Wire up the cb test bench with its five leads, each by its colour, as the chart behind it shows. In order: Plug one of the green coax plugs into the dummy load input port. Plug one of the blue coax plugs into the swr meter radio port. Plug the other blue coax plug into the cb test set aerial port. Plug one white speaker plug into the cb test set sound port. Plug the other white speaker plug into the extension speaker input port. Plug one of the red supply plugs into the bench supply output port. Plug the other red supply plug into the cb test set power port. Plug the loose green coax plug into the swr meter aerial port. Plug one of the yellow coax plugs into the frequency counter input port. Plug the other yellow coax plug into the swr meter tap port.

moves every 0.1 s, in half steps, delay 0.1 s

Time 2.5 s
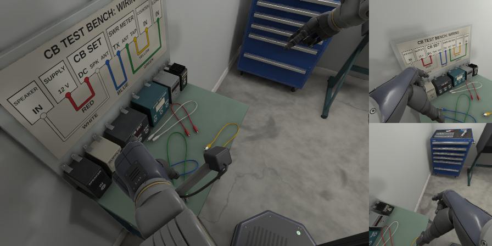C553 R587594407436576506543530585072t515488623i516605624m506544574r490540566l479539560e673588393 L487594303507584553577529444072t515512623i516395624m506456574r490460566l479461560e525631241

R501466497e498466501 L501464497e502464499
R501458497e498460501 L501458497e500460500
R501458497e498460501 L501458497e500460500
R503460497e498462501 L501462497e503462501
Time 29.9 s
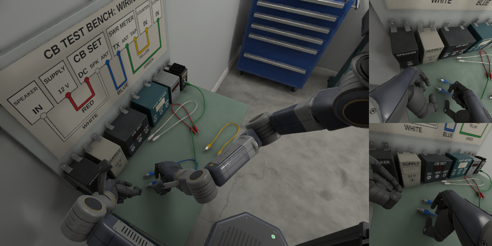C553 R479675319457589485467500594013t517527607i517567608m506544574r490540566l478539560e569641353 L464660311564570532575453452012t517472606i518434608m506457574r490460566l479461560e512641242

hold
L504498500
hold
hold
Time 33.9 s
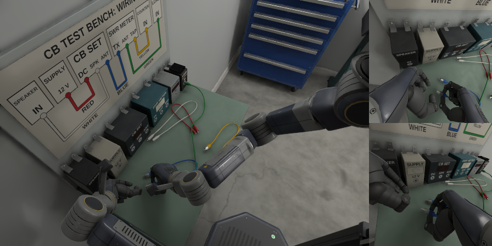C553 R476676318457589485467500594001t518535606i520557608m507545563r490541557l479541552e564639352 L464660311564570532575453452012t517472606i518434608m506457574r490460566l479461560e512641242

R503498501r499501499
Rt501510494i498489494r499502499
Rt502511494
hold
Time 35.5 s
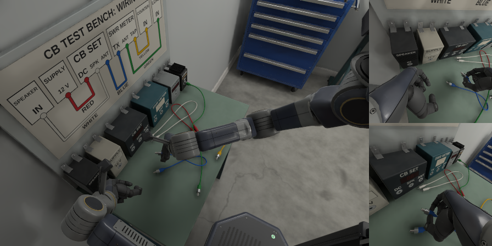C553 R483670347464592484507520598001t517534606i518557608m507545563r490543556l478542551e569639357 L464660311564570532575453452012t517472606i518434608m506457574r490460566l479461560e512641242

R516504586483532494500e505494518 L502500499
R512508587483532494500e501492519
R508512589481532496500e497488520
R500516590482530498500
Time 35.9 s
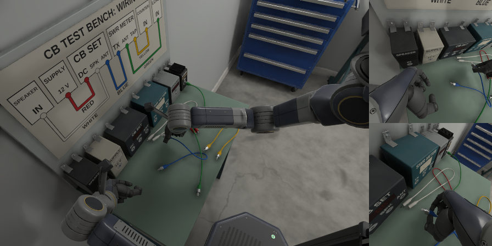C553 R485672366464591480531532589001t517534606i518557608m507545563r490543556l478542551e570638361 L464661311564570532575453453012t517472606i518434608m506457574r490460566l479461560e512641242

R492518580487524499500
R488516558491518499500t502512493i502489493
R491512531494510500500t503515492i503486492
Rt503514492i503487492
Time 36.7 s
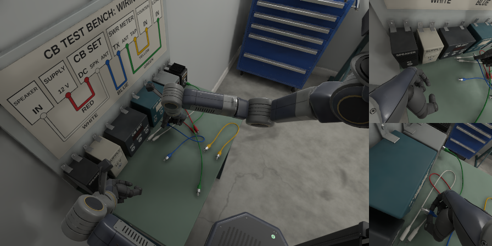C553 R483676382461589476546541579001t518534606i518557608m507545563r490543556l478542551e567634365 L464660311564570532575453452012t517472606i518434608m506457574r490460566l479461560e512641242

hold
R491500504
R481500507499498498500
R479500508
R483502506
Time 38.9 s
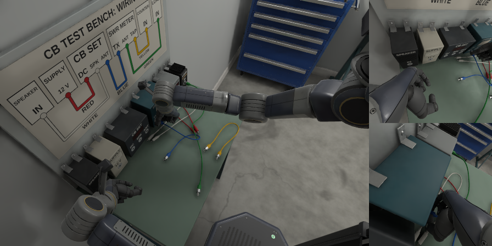C553 R476676385462589476546541579001t517535606i518557608m507545563r490543556l478542551e560629366 L464660311564570532575453452012t517472606i518434608m506457574r490460566l479461560e512641242

R491498504
R489496504
R488496507
R486496508
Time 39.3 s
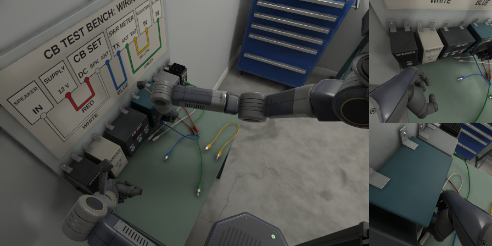C553 R475676385463590476546540579001t516536605i518557608m507545563r490543556l478542551e559628366 L465660311564570532575454452012t517472606i518434608m506457574r490460566l479461560e512641242

R483496506
hold
hold
hold
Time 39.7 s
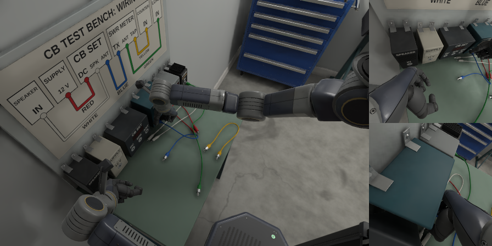C553 R474676386463590476546541579000t516536605i518557608m507545563r490543556l478542551e558627366 L465660311564570532575454452012t517472606i518434608m506457574r490460566l479461560e512641242

R494498502500498500500
R501498502
R506498500
R508500499
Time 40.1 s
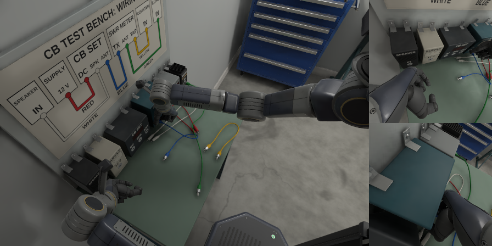C553 R474676386463589475546541579001t516536605i518557608m507545563r490543556l478542551e558627366 L464660311564570532575453453012t517472606i518434608m506457574r490460566l479461560e512641242

R507500497
hold
hold
R504498499t504518490i504483489
R501496497t501506497i501494497
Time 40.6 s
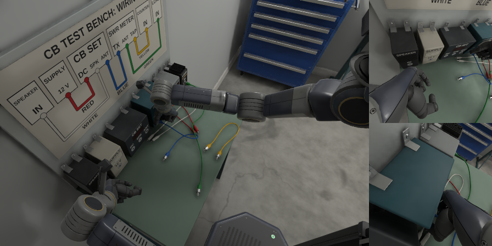C553 R474676385463590476545541579001t517535606i519557608m507545563r490543556l478542551e559628366 L464660311564570532575453453012t517472606i518434608m506457574r490460566l479461560e512641242

Rt500499500i500501500
Rt500498500i500502500
Rt500496501i500503499
R502496499t500495501i500503500
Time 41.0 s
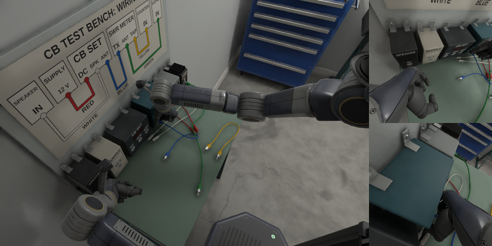C553 R474676385463590475545541579004t517533606i518559608m507545563r490543556l478542551e559628366 L464660311564570532575453452012t517472606i518434608m506457574r490460566l479461560e512641242

R508484503t500494500i499506499m500499505r500498504l500499504
R515472505t500497500i499505500m500499506r500499504l500499503e509496514
R523468500505498502500m500500506r500498507l501498506
R529470493511494502500m500500506r500500504l500500503
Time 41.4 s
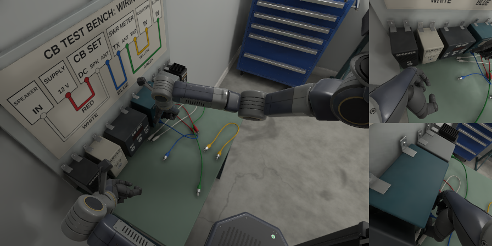C553 R476672386463590476545540580012t517528606i517565607m507544568r490542559l478540554e560628367 L464661311564570532575453452012t517472606i518434608m506457574r490460566l479461560e512641242

R535472480518490502500m500500505r500500504l500500503 L502498499
R542472469523488504500m500499504r500500502l500500502
R547474465527486505500r500500502
R545474468527486505500
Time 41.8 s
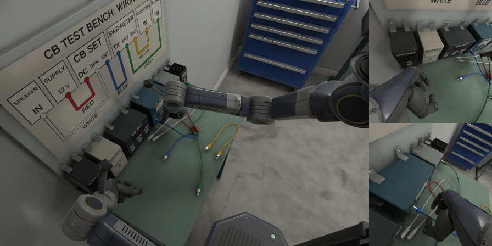C553 R484666382462591486538529588011t517528607i517566608m507544573r490541564l478540558e568633367 L464660311564570532575453452012t517472606i518434608m506457574r490460566l479461560e512641242

R535480474520488503500r500500501l501500501
R525488482513492501500r500499501
R514494491m500500501
R503498497503500501500r500499501l500499501
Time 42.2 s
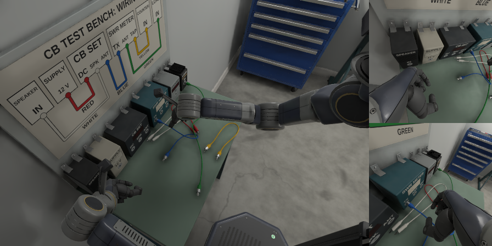C553 R491663377460592496530517594011t517528607i517566608m507543574r490541565l479540559e576638364 L464660311564570532575453452012t517472606i518434608m506457574r490460566l479461560e512641242

hold
R502500499
R504498499500498500500t500499500i500501500
R502496495501492502500e507498506
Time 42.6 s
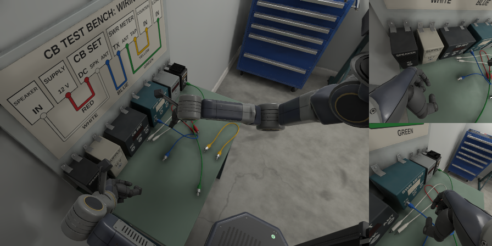C553 R491663378460592497530517594011t517528607i517566608m507543574r490540566l478539560e576638363 L464660311564570532575453453012t517472606i518434608m506457574r490460566l479461560e512641242

R500496489502486506500e517502504
R501496485507478512500
R502498482507474519500
R501500480506472521500
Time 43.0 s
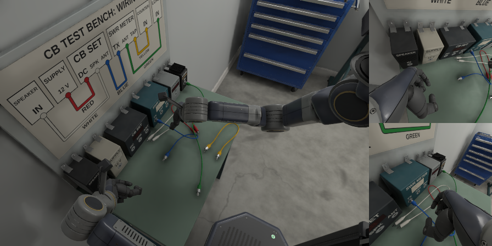C553 R491662375455589494517515597013t517527607i517567608m507543574r490540566l478539560e580640363 L464660311564570532575453453012t517472606i518434608m506457574r490460566l479461560e512641242

R500502478506470521500
R500504478504470522500
R500504478504470522500e557522448
R500506478503468520500
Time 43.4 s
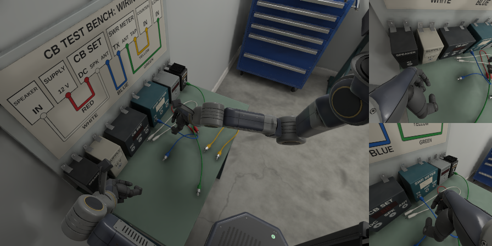C553 R490662370443581485493513599013t517527607i517567608m507543574r490540566l478539560e593646355 L464660311564570532575453452012t517472606i518434608m506457574r490460566l479461560e512641242

R500506478502466516500
R500506477501466513500
R498508477502466510500e522504479
R498510477504464505500
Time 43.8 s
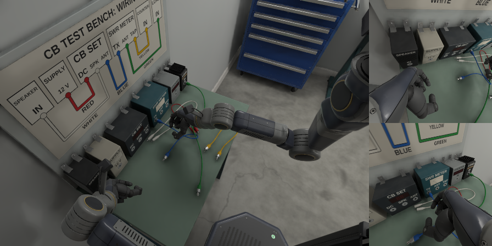C553 R489664365440575472467509594013t517527607i517567608m507543574r490540566l478539560e603649343 L464660311564570532575453452012t517472606i518434608m506457574r490460566l479461560e512641242

R500512478504464500500
R500512478507464495500
R500512478508464493500
R500512477512464491500
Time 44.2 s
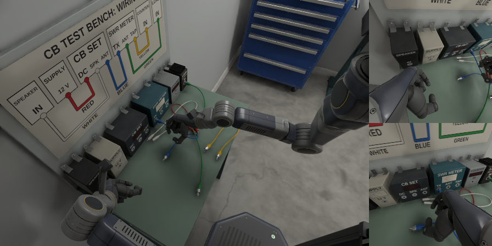C553 R489666360450577460443505582013t517527607i517567608m507543574r490540566l478539560e606648348 L464660311564570532575453453012t517472606i518434608m506457574r490460566l479461560e512641242

R500514478514466491500e494472564
R498516479515468490500e489472562
R499516481516470492500e485474555
R498518479514470492500e484476547
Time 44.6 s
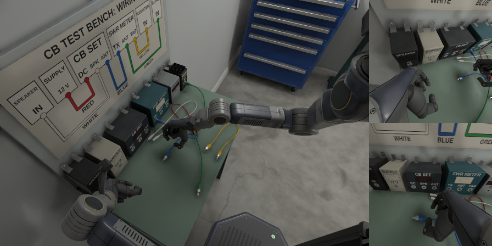C553 R489670355466584458424502565013t517527607i517567608m507543574r490540566l478539560e605642362 L464660311564570532575453453012t517472606i518434608m506457574r490460566l479461560e512641242

R499520481513470495500
R500520483509474496500
R500516489506482500500
R502508493
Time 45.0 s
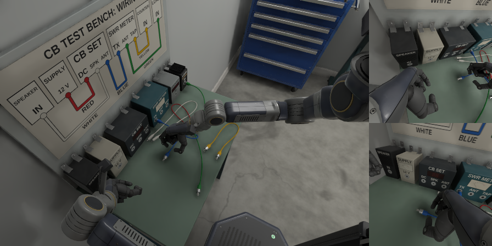C553 R489675352478589460413500548013t517527607i517567608m507543574r490540566l478539560e602637370 L464660311564570532575453453012t517472606i518434608m506457574r490460566l479461560e512641242

hold
R502498499500500500500
hold
hold
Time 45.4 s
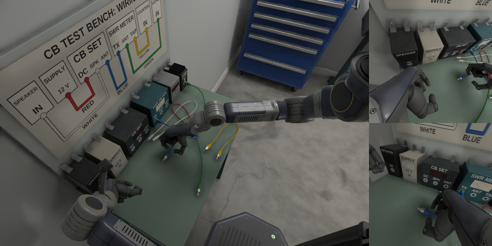C553 R489676352479589460412500547013t517527607i517567608m507543574r490540566l478539560e602637371 L464660311564570532575453453012t517472606i518434608m506457574r490460566l479461560e512641242

R491512493500504500500
R481526488500506500500
R480530486500506500500
R486526490500506500500
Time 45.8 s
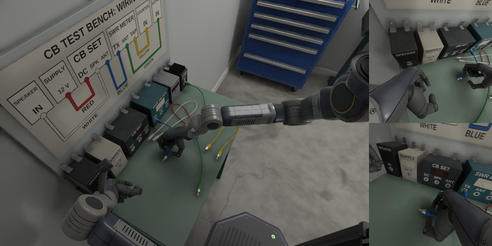C553 R486679350478589460413500549013t517527607i517567608m507543574r490540566l478539560e600638369 L464660311564570532575453453012t517472606i518434608m506457574r490460566l479461560e512641242

R492524497
R499522498
R502512499
hold
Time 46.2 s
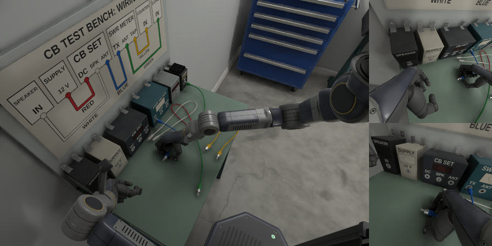C553 R484684350477589461414500551013t517527606i517567608m507543574r490540566l478539560e598640366 L464660311564570532575453453012t517472606i518434608m506457574r490460566l479461560e512641242

hold
hold
R502500499t500505500i500495500
R502498499
hold
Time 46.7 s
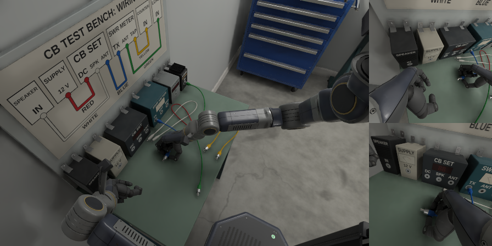C553 R484684350477589461414500551010t518529606i518565608m507543574r490540566l478539560e598640366 L464660311564570532575453453012t517472606i518434608m506457574r490460566l479461560e512641242

Ri501495500
hold
Rt500501500i501495500
Ri499500500
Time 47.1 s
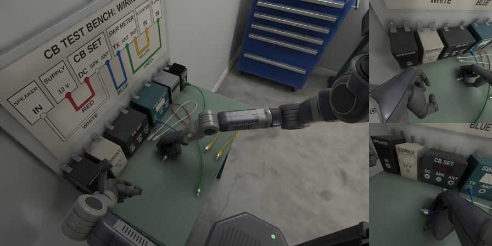C553 R484684350477589461414500551004t518532606i519559608m507543574r490540566l478539560e598640366 L464660311564570532575453453012t517472606i518434608m506457574r490460566l479461560e512641242

R502496499t501507497i501493496m500500498r500500499l501501499
R502488499t502516491i503485490m500500497r500500497l501501497
R502478499t503522486i505479485m500500497
R502474499m500500497r500500497e496492512
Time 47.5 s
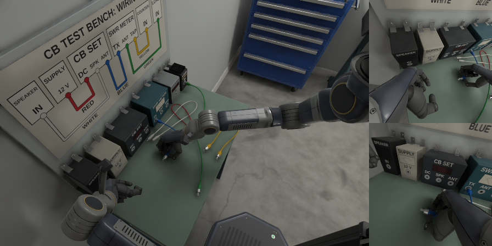C553 R485682350477589461414500551001t518534605i519557606m507543572r490540564l479540558e598640367 L464660311564570532575453453012t517472606i518434608m506457574r490460566l479461560e512641242

R502472499t503523486i505479486m500500497r500500497l501500498e497490514
R501474497m500500497l501501498e495494510
R501478497m500500497r500500497l501501498e497496508
R502486499m500500497r500501497l500500498
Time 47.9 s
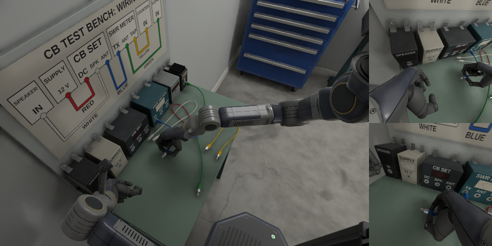C553 R485677350477589461414500551000t518535606i518557607m507543569r490540561l479540555e597639369 L464661311564570532575453453012t517472606i518434608m506457574r490460566l479461560e512641242

hold
Ri505478484m500500497r500501497l500500498
hold
hold
R502496499499506498500m500501498r500501499l500501499
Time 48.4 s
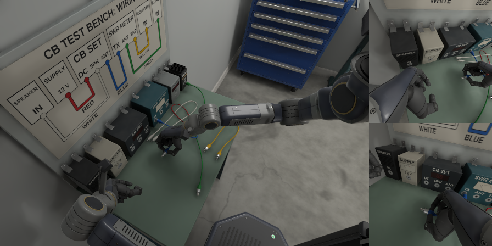C553 R485676350477589461414500551000t518535606i519557608m507544565r490541557l479540552e597638369 L464660311564570532575453453012t517472606i518434608m506457574r490460566l479461560e512641242

R501492502499516496500
R500488504498524494500
R499488509497530493500m500501499r500501499l500501499
R501490508497532493500
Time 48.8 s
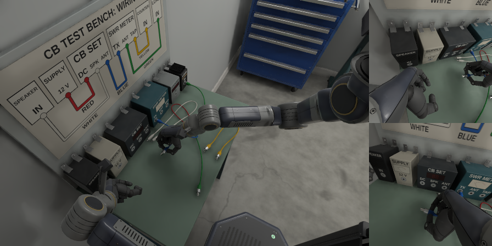C553 R484674351475589463421504562001t518535606i519557608m507545563r490542557l478541552e596640366 L464660311564570532575453453012t517472606i518434608m506457574r490460566l479461560e512641242

R501492508496534491500
R501492508496534491500
R501494508495534493500e473498497
R501496508493534494500
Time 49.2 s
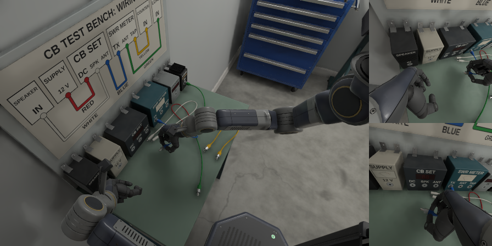C553 R484673353472590467440511579001t518535606i519557608m507545562r490542556l478542551e591642363 L464660311564570532575453453012t517472606i518434608m506457574r490460566l479461560e512641242

R500496511493534494500
R500496511495534491500
R499498509493534492500
R499498509492534495500
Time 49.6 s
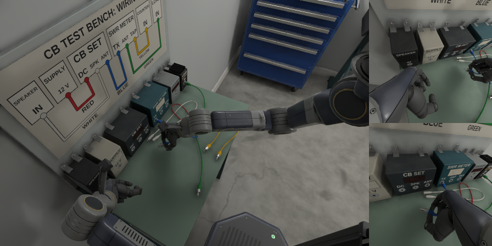C553 R483672356468590470463518591001t518535606i519557608m507545562r490542556l478542551e586641362 L464660311564570532575453453012t517472606i518434608m506457574r490460566l479461560e512641242

R499500509492534497500
R500500511492532497500
R497500510492532495500e468488506
R495500510492534495500e466486506
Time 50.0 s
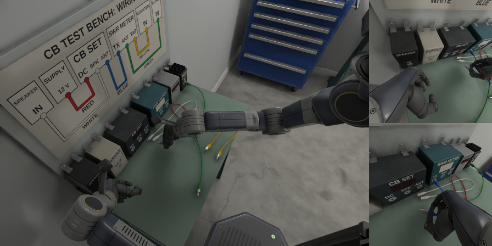C553 R483672358464589472485524596001t518535606i519557608m507545562r490542556l478542551e580641361 L464660311564570532575453453012t517472606i518434608m506457574r490460566l479461560e512641242

R494502513492534497500e469490503
R492502514491534499500e470492501
R492504514489534500500e471490498
R490504514489534500500
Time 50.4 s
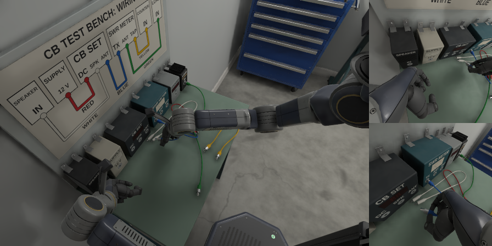C553 R480673361459588476514531594001t518535606i519557608m507545562r490542556l478542551e573639362 L464661311564570532575453453012t517472606i518434608m506457574r490460566l479461560e512641242

R487506516491534499500
R483508517491532499500
R479510519492530501500
R480508516494524502500
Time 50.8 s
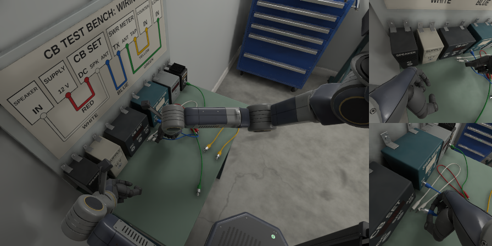C553 R477675365454587481536538585001t518535606i519557608m507545562r490542556l478542551e567636361 L464660311564570532575453453012t517472606i518434608m506457574r490460566l479461560e512641242

R485506512496516501500
hold
R501498502498502501500
hold
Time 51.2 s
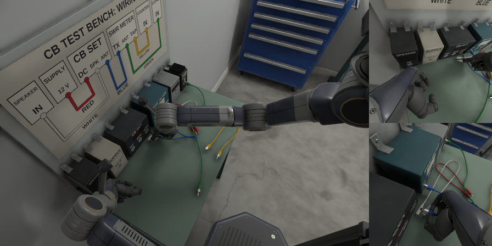C553 R473676367452586483545540580001t518535606i519557608m507545562r490542556l478542551e563634360 L464660311564570532575453453012t517472606i518434608m506457574r490460566l479461560e512641242

hold
R495498504
R486498509501500502500
R486496508
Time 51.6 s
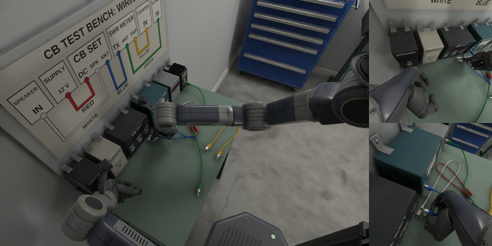C553 R473676368452586483545541580001t518535606i519557608m507545562r490542556l478542551e562634360 L464660311564570532575453453012t517472606i518434608m506457574r490460566l479461560e512641242

R489496506
R491498505
R493498505
R495498504
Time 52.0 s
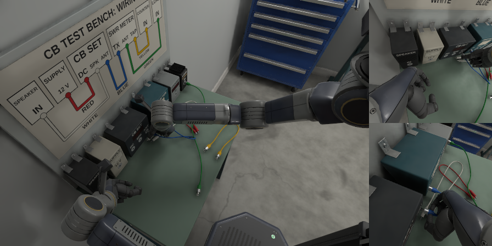C553 R470676369451586483544541580001t518535606i519557608m507545562r490542556l478542551e560632361 L464660311564570532575453453012t517472606i518434608m506457574r490460566l479461560e512641242

R494498502
R496498501
hold
hold
R496500501t502521486i505478483r499501500
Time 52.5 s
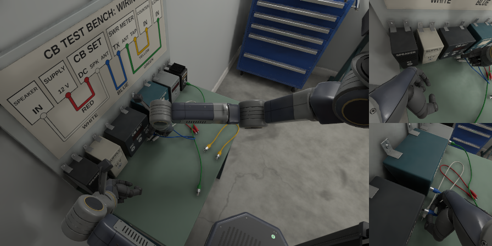C553 R469676370451586483545541580001t518535606i518557608m507545562r490542556l478542551e559631361 L464660311564570532575453452012t517472606i518434608m506457574r490460566l479461560e512641242

hold
R494500500
R492500501
R490498502
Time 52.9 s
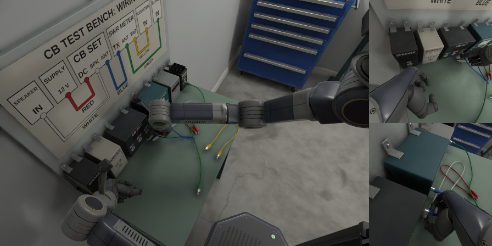C553 R468676370451586483545541580001t517535606i519557607m507545562r490543556l478542551e558631361 L464660311564570532575453452012t517472606i518434608m506457574r490460566l479461560e512641242

R488496502
R486496503
R485496506
R485496506
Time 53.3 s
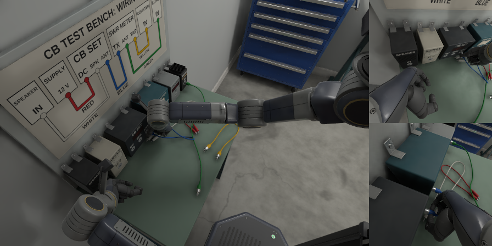C553 R467676371451586483545541579001t517536605i518558607m507545562r490543556l478542551e557630360 L465660311564570532575454452012t517472606i518434608m506457574r490460566l479461560e512641242

R486496503
hold
hold
hold
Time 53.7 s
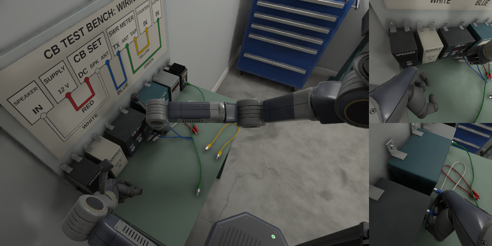C553 R467676371452586483545541579001t517536605i518558607m507545562r490543556l478542551e556629360 L465660311564570532575454452012t517472606i518434608m506457574r490460566l479461560e512641242

R493496503
R500498500
R504498499
R509498496
Re505500507
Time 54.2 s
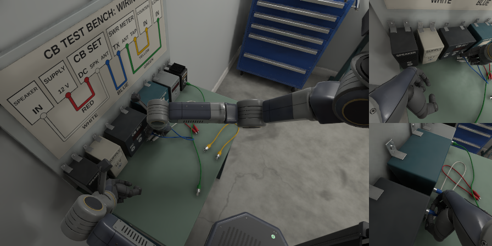C553 R467676371451586483545541580001t517536606i519557607m507545562r490543556l478542551e557630360 L464661311564570532575453453012t517472606i518434608m506457574r490460566l479461560e512641242

hold
hold
hold
R504498499t502517490i504482488
R502496499t500506497i501493497
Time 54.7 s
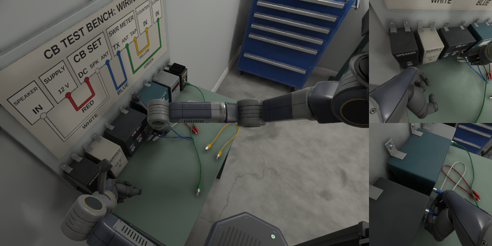C553 R467676371451586483544541580001t518535606i519557607m507545562r490543556l478542551e558630361 L464660311564570532575453453012t517472606i518434608m506457574r490460566l479461560e512641242

Rt500499500i500501500
Rt500498500i500502500
Rt500496501i500503499
R502496499t500496500i500503499
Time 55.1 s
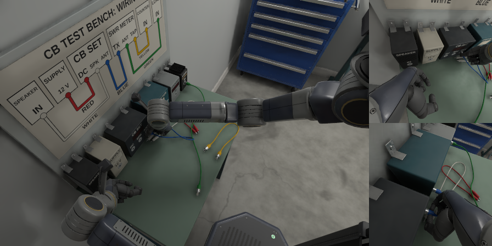C553 R467676371451586483544541580003t518534606i518559608m507545562r490543556l478542551e557630361 L464660311564570532575453453012t517472606i518434608m506457574r490460566l479461560e512641242

R510484503t500494500i499506500m500499505r500498503l501498503
R517472504503500501500t500497499m500498507r500499503l500499503
R522468500507498502500t500499500m500499508r500498507l500499504
R527470492511494502500i500501500m499499507r500500504l500499502
